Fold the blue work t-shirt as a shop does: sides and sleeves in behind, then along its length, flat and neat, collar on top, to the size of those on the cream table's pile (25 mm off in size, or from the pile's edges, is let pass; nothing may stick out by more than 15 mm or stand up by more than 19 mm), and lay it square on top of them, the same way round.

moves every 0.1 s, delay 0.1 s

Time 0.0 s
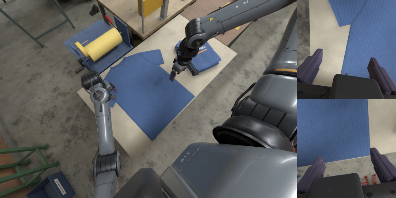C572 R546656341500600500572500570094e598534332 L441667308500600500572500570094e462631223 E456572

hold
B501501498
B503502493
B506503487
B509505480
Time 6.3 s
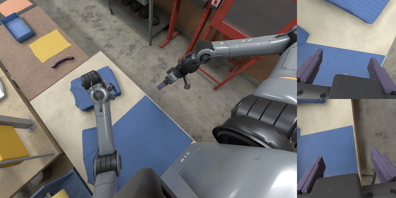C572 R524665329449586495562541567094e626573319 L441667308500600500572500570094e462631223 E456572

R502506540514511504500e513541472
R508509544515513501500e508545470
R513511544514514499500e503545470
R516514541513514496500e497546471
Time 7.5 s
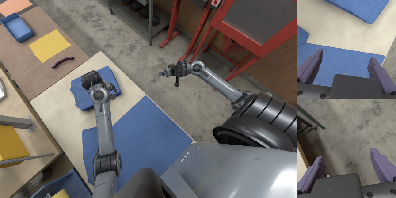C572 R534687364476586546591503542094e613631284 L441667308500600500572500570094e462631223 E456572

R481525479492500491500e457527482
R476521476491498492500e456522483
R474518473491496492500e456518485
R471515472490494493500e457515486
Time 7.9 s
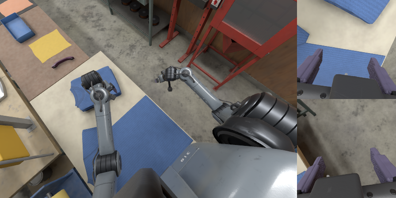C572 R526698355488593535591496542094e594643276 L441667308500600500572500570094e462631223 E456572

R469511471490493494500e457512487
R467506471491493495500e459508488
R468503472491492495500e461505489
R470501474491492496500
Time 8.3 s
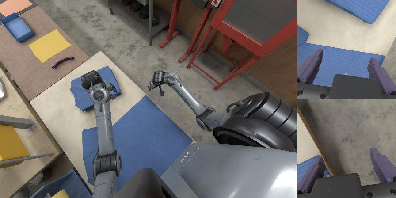C572 R512703342495598520585494552094e576648270 L441667308500600500572500570094e462631223 E456572

R471499475492492497500
R474497477493492497500
R477496480494493498500
R481496483495494499500
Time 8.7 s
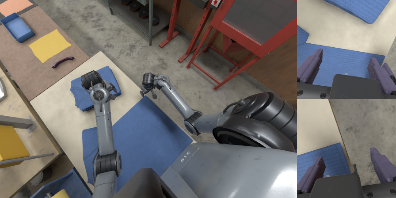C572 R500703331498600507578497563094e561649266 L441667308500600500572500570094e462631223 E456572

R484496486496494499500
R488497489497495499500
R491497492498497499500
R496499496
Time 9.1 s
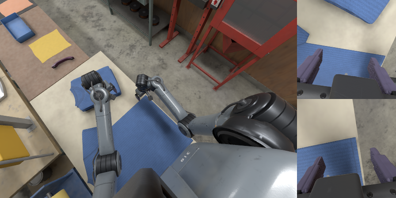C572 R492701324500600501572500570094e553648264 L441667308500600500572500570094e462631223 E456572

R498500499
R500500500
hold
hold
R500501500500500500460 L495501495500500500460
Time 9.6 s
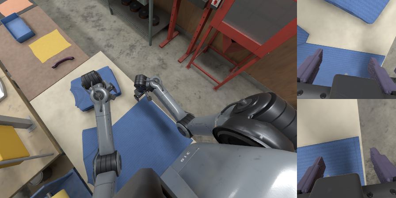C572 R491701323500600500571500570094e552648264 L441667308500600500572500570094e462631223 E456572

R500502500500500500460 L489503490500500500460
R500503499500500500460 L482506483500500500460
R500504500 L476508478e497511483
R500505500500500500465 L470511473500500500463e499512480
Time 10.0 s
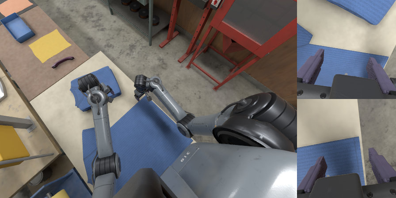C572 R491702323500600500571500570080e553648264 L436668304500600500572500570081e460633220 E456572

R500506500 L465515469e498512479
R500506500 L464518468500499500500e497511479
R500506500 L465520469e497509481
R500506500 L466522470
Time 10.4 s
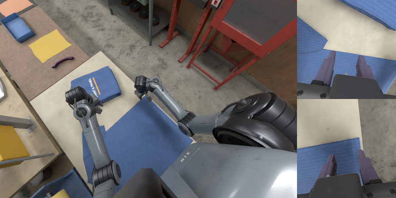C572 R491704323500600500571500570045e554648265 L422675291500600500571500570044e459638211 E456572

R500506500 L467523471
R501507500 L469525472
R500507500 L470526473
R500506500 L471527474
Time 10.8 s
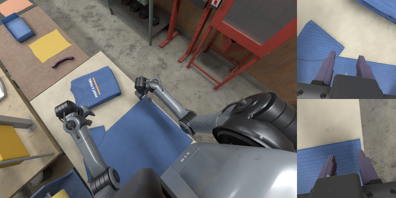C572 R491707323500600500571500570045e556649267 L407685278500600500571500570044e458641204 E456572

R500506500 L471528474
R500506500 L472532476
R500506500 L474534478
R500505500 L479532482
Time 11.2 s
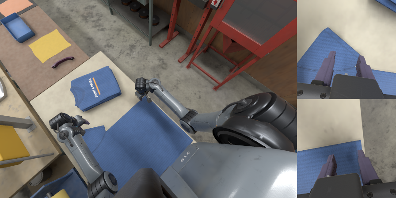C572 R491710323500600500571500570045e557649269 L394698267501600500571500570044e455642199 E456572

R500504500 L483527486
R500503500 L488521490
R500502500 L492514493
L496507496
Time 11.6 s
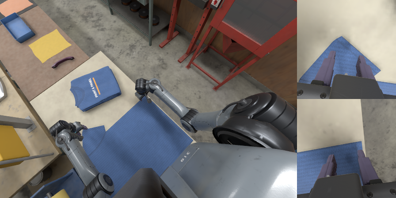C572 R491712323500600500571500570045e558649270 L387711260501600500571500570044e451641198 E456572

hold
R500500500500499500500
hold
E502521
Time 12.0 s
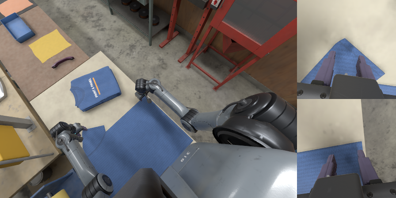C572 R491712323500600500571500571045e558648270 L386712259500600500571500570044e451641198 E456572

E518518
E547513
E581507
E609500
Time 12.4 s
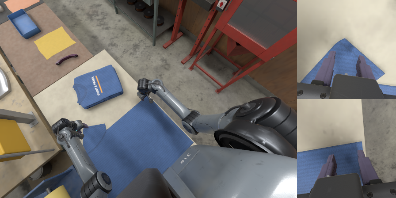C572 R497712324500600500576500565045e560648266 L387712267500600500576500565044e448641202 E460572

E621494
E616489
E594487
E559491
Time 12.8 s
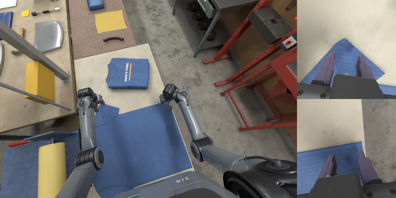C571 R539713315500600500598500522045e567649234 L415713317500600500598500521044e438641231 E488571

hold
hold
hold
hold
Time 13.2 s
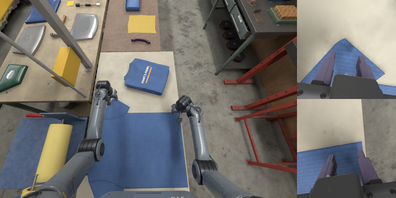C569 R554713305500600500600500502045e565649221 L433713332500600500600500501044e438642243 E500569

hold
hold
R501503500 L500503499
R501507500500500501500 L500507499
R501510500 L499510497
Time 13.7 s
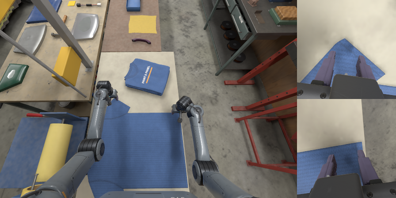C569 R554714305500600500600500502045e565649220 L433714332500600500600500501044e438642244 E500569

R500512501 L499512497
R500513501500501500500 L499513496
R501513500 L499513497
R501511500 L499511497500499501500
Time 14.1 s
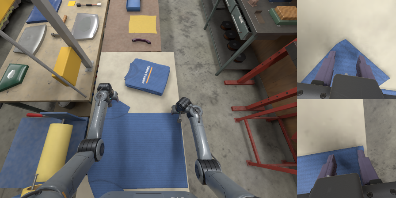C569 R554719306500600500600500501045e568649222 L433719331500600500600500501044e438642243 E500569

R501508500 L499508498
R501504500 L500504499500500500500
hold
hold
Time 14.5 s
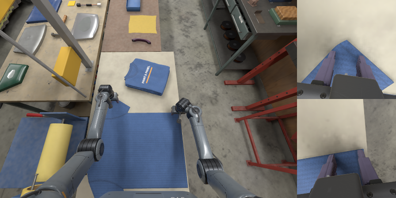C569 R555722306500600500600500501045e570649222 L433722330499600500600501502044e437642244 E500569

hold
R500501500 L500501500
R500502500
R500502500 L500501500
R500502500 L500502500
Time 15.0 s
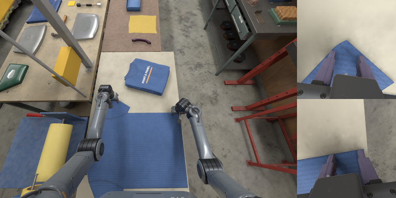C569 R555723305499600500600501501045e571649222 L433723330500600500600500502044e437642244 E500569

R500502500
L500501500
R500501500 L500501500
L500502500
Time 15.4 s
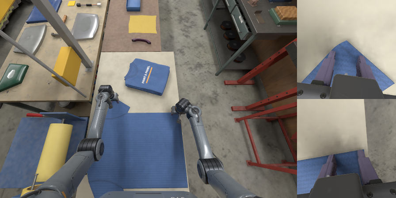C569 R555724306500600500600500501045e571649222 L433723330500600500600500502044e437641244 E500569

R500502500
L500501500
L500502500
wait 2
L500502499
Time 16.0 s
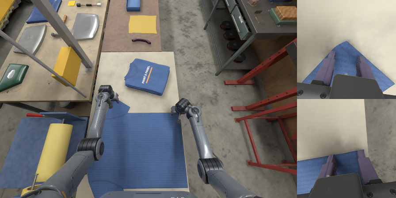C569 R555724306500600500600500501045e571648223 L433724330500600500600500502044e437641244 E500569

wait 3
R500502499
R499502499500500500493 L500502499500500500494
R498502500
R497502500500500501490 L501502499500500500490
R497502499
R497503499500500500492 L502503499500500501490
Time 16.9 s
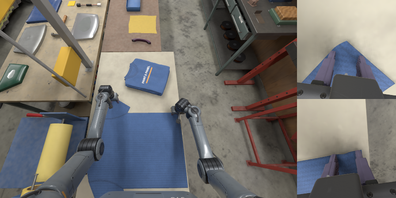C569 R554724306500600500600500501035e571648223 L433724330500600500600500501039e437641244 E500569

R496503499
R497502498500500500496 L501502499500500500494
R497502498
R497503498500500501495 L501502498500500500495
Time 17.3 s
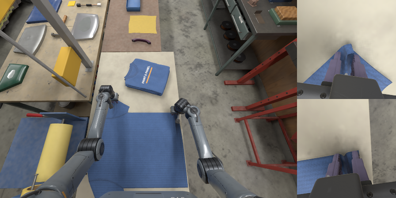C569 R553724306500600500600500501024e571648223 L434724331500600500600500501023e438641244 E500569

R496503499
R496502498500500500494 L501503499499500500495
R496503498 L501503499
R497503499500500501496 L501503498500500501496
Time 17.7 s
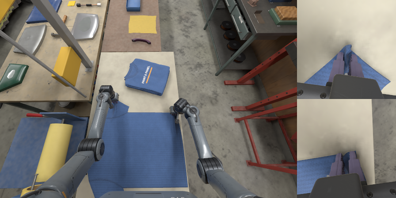C569 R551724306500600500600500501014e570648223 L434724331500600500600500501014e438641244 E500569

R497502499
R496502498500500500494 L500502498500500500495
R496503498500500500494 L501502498499500500495
L501503498
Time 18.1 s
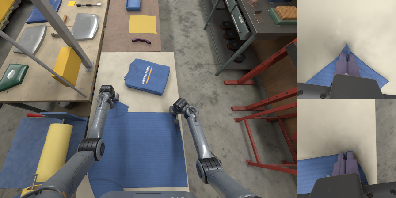C569 R550724306500600500600500501005e570648223 L435724331500600500600500501004e438641244 E500569

R499502499 L501503498500500500500
L500502498
R499502498500500500490 L500502498500500500490
hold
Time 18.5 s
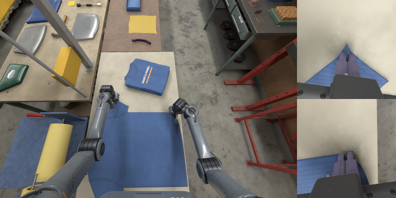C569 R550724306500600500600500501005e570648223 L435724331500600500600500502004e438641244 E500569

hold
hold
hold
hold
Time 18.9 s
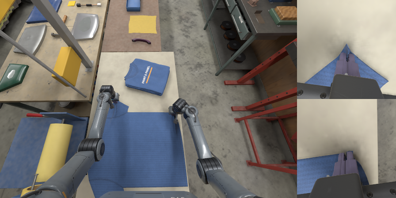C569 R550724306500600500600500501004e570649223 L435724331500600501600500502004e438641244 E500569

hold
R499501499 L500500498
R500500499 L500497498
R500498499501500500500 L500493499501500500500
R500496499502500500500 L500489499502500500500
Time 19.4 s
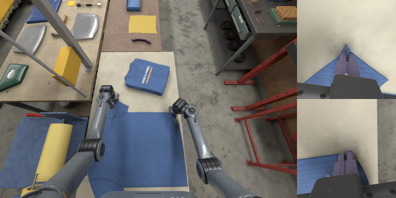C569 R550723305500600500600500501004e570648223 L435723330500600501600500501004e438642243 E500569

R500494499502500500500 L500487498502500500500
R500493498503500500500 L500485497502500500500
R499492499503500500500 L500482496503500500500
R500491497503500500500 L500480493504500500500
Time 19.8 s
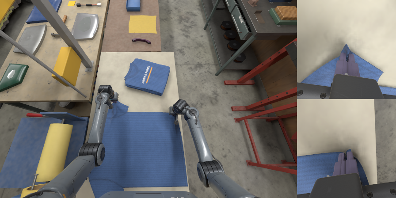C569 R550720305500600505600500501004e571649220 L435716329500600504600500501004e438644239 E500569

R500490496504500500500 L499479490504500500500
R501490494505500500500 L500477488504500500500
R500490493505500500500 L501476485504500500500
R500489492505500501500 L501477482504500500500
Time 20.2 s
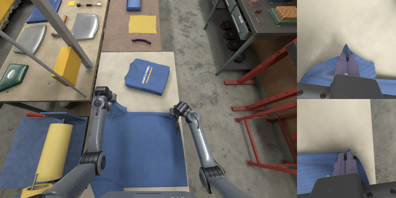C569 R550716303500599511600500501004e573650214 L435706325500599511600500501004e439647230 E500569

R500490491505500501500 L500478479504500500500
R501491490504500500500 L500479477505500500500
R501491489504500500500 L500481475505500500500
R500492488505500500500 L500482472504500501500
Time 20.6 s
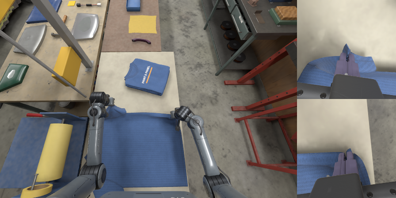C569 R550711299499598518600501501004e576649207 L435696315500598519600500501004e441650217 E500569

R500493487505500500500 L500484470504500501500
R500493487505500500500 L501486470505500500500
R500494487505500500500 L501488469505500500500
R501495486505500500500 L500490467505500500500
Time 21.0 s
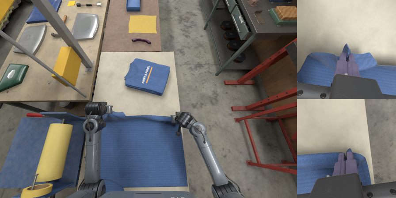C569 R550708293499597526600500501004e583648199 L435689302499597526600500501004e442650201 E500569

R500497485505500500500 L500493466505500500500
R500498485505500500500 L501495465504500500500
R500498485505500500500 L501497465504500500500
R500499485505500501500 L500499465505500500500
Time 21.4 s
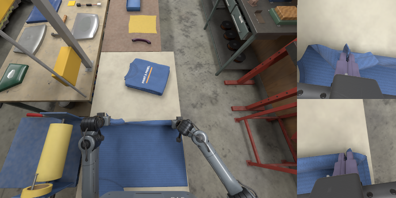C569 R550707287500594533600500501004e597643194 L436686286499595533600500501004e445647182 E500569

R500500484505500501500 L500502465505500500500
R500501485505500500500 L500504465505500500500e517476458
R500502486505500500500 L500506466505500500500e505474458
R500503486505500500500 L500508467505500500500e491472459
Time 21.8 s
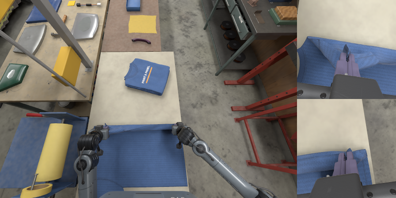C569 R550707280499592540600500501004e610635194 L436687271499592540600500501004e452637162 E500569

R500504485505500500500 L501511468505500500500e491470462
R500505487505500500500 L501513469505500500500
R500505489505500500500e508495505 L500514472505500500500
R500505489505500500500e505497503 L500515475504500500500
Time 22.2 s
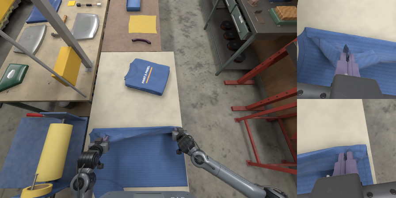C569 R550709273499589546600501501004e618630197 L436692257499588547600500501004e450624146 E500569

R501506491504500500500e501499499 L500515478504500500500
R501506492504500500500e499500498 L500514481504500500500
R500505493503501500500 L500513485503500500500
R500505495503501500500 L500512488503500500500
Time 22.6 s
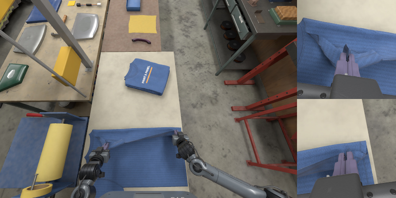C569 R550711269499585552600501501004e619629197 L436698248499585552600500501004e451615138 E500569

R500504496503500500500 L500511490
R500504497 L500509492502500500500
R500503498501500500500 L500507494
R500502498501500500500 L500505496501500501500
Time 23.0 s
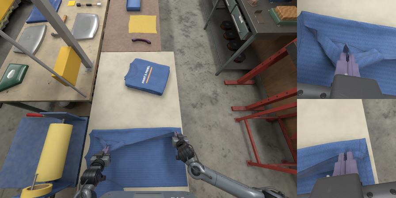C569 R550713268499584555600501501004e618630196 L436702243499584555600500501004e452612136 E500569

L500503498
hold
hold
hold
L500500500
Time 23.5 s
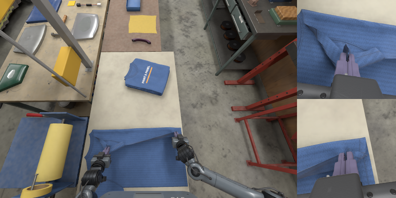C569 R550713267499583555600500501004e618630196 L436703243499583555600501501004e452612136 E500569

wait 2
R500500502 L500500503
R500500504501500500500 L500500506501500500500
R500500507 L499500509502500499500
R500500508502501500500 L499501511502500499500
R501501509502501500500 L499502512503500500500
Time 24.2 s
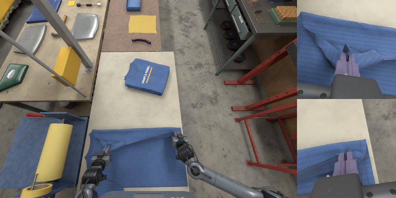C569 R550713269499583556600500501004e618630196 L436703245499582557600500501004e451614137 E500569

R501501509502500500500 L500503511503500500500
R501500508502500500500 L501504507503500500500
R500501506502500500500 L500505503
R500502504502500500500 L500507501502500500500
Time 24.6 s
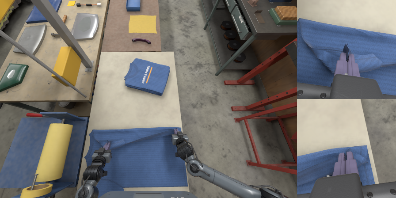C569 R551713273499581559600500501004e617631197 L436705250500580560600500501004e451617139 E500569

R500502502503500500500 L500509500502500500500
R500504501503500500500 L500512500502500500500
R500506500502500500500 L500514499502500500500
R501507500502500500500 L500513499
